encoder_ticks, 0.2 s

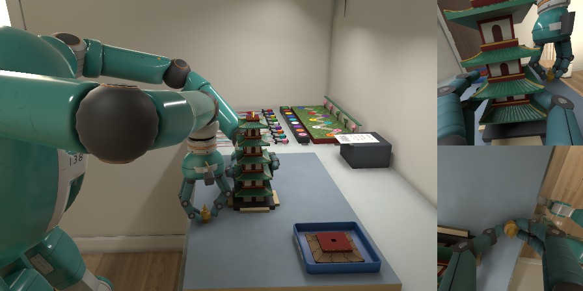R joints 94 53 -81 111 85 -78 -114, 433 -103 45, 0 1 -100, -97 -23 -1, 19, tips 0 -19 144, 12 18 146, -12 18 146. L joints 85 44 -99 67 28 56 124, 544 -11 85, -1 -100 -4, -98 2 -22, 56, tips 0 30 145, 12 -58 147, -12 -29 148. Torso joints 445. Base. Camera 459 -795 464, 1 93 -36, 100 -2 -3
3123,2650,1122,3307,3010,1160,746,19,0,-19,144,12,18,146,-12,18,146,3018,2554,920,2811,2366,2686,3463,56,0,30,145,12,-58,147,-12,-29,148,445,0,0,2048

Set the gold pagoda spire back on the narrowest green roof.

3123,2650,1122,3307,3010,1160,746,20,0,-15,143,12,15,145,-12,15,145,3018,2554,920,2811,2366,2686,3463,40,0,16,142,12,-59,147,-12,-7,142,445,0,0,2048
